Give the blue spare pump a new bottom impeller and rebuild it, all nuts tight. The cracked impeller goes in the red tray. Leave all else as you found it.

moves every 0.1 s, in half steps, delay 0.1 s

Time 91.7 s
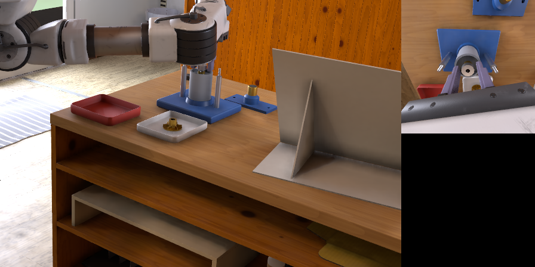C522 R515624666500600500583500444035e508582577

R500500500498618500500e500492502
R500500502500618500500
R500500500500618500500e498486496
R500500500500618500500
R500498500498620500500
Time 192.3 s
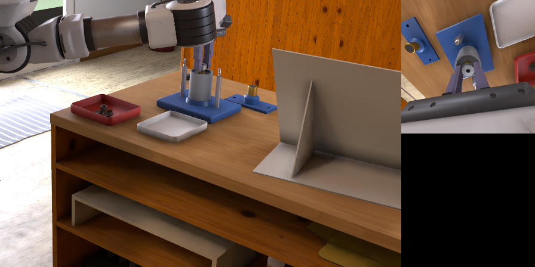C522 R515624666500600500418500443024e506572576

R500504502498612500500e496482500
R500504502498612502500
R500504502500612500500e496480502
R500504502500612500500
R500504502500612500500e494478500
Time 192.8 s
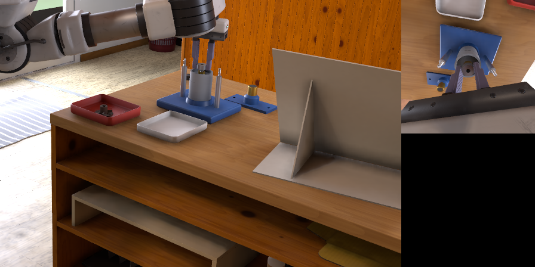C522 R515624666500600500409500542024e505567576

R500504502500612500500
R500504502500612502500e494478504
R500504502498612502500
R500504502498610500500e498492504
R500504502498610500500e500502500
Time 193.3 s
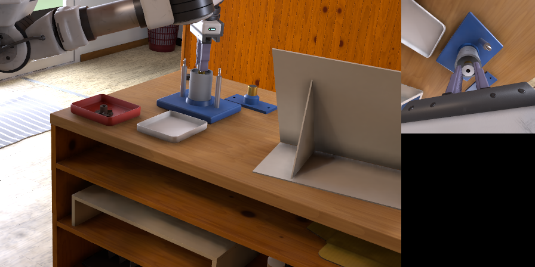C522 R515624666500600500481500598024e503562576

R500504502498612500500
R500504502498612500500
R500504502498610500500e502506500
R500504502498610500500
R500504500500604500511
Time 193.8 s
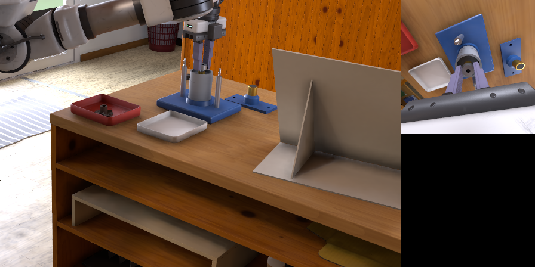C522 R515624666500600500582500557024e503562576

R500504500500566500500
R500504500498526500500
hold
hold
hold
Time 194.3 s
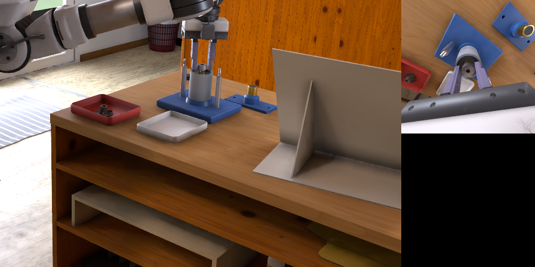C522 R515625666500600500598500520035e503561577

hold
hold
hold
R500500500502450500500e502506498
R500498500502400500500
R500498500500382500500e508526498
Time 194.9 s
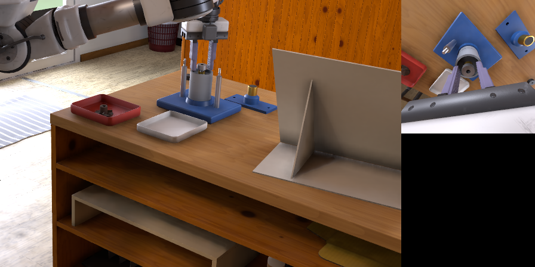C522 R515624666500600501584499554035e504563576

R500500500500380500500e506520500
R500500502500380500500
R500500500500382500500e506524500
R500500500502382500500
R500500500502382500500e506522502
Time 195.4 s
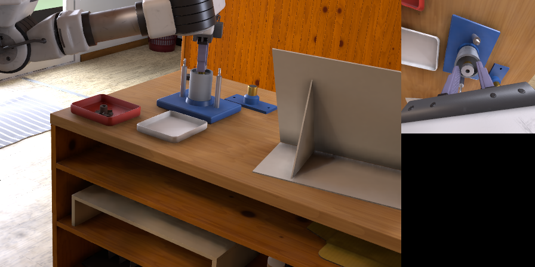C522 R515624666500600501488499599035e505569576

R500500500500380500500e504514502
R500500500500380500500
R500500500500382500500e504520504
R500500500500382500500e502514502
R500500500500380500500
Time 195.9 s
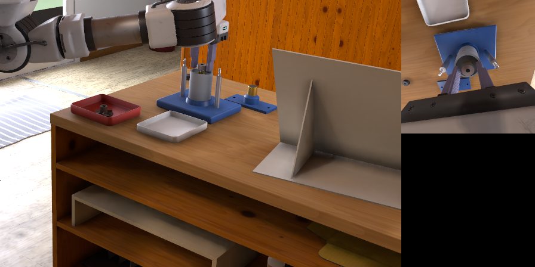C522 R515624666500600500410500543035e506574576

R500500500502380500500e502512498
R500500500502382500500
R500500500500382498500e502512502
R500500500500382498500
R500500500500382500500e502512504
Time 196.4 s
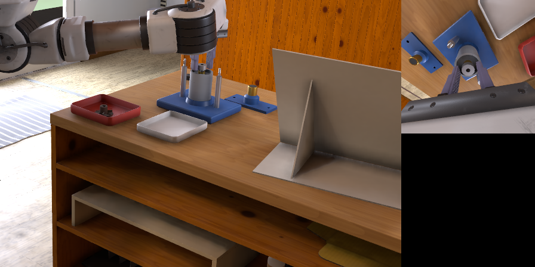C522 R515624666500600500423500437035e507577577

R500500500500380500500e500506498
R500500500502380500500
R500500500502382500500e502512502
R502500500500390500477
R500500500500430500500
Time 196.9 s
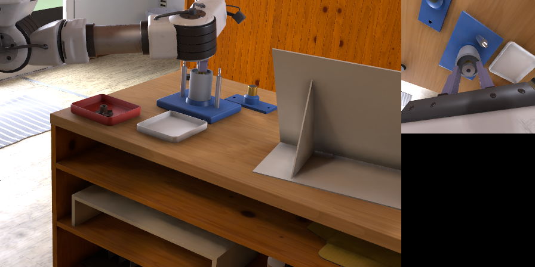C522 R515624666500600500532500405035e507581577

hold
R500500500500496500500
hold
hold
R500500500500510500490e498490496
